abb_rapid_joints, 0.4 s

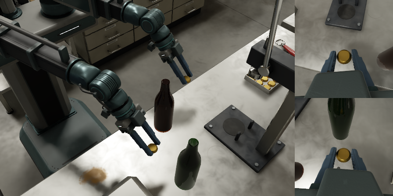R joints -18 110 109 0 -52 0, 779 72 135, 58 20 -79, 32 -95 -1, 32. L joints 17 32 36 0 -52 0, 640 354 136, 59 19 -79, 29 -96 -1, 33. Torso joints 714. Camera 1093 -203 857, -50 41 -76, 64 77 -1
T_ROB_R: MoveAbsJ [-18.2,110.4,108.9,0.5,-51.8,-0.3], vmax, fine, tool0;
T_ROB_R: g_MoveTo 32.0;
T_ROB_L: MoveAbsJ [17.2,32.4,36.4,-0.3,-51.7,-0.1], vmax, fine, tool0;
T_ROB_L: g_MoveTo 33.0;
Set_torso [714.1];

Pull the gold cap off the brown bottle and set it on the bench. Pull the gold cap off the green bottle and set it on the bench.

T_ROB_R: MoveAbsJ [-18.3,109.0,107.5,0.5,-50.9,-0.2], vmax, fine, tool0;
T_ROB_R: g_MoveTo 0.0;
T_ROB_L: MoveAbsJ [17.2,30.8,34.8,-0.3,-50.8,-0.1], vmax, fine, tool0;
T_ROB_L: g_MoveTo 23.6;
Set_torso [666.2];
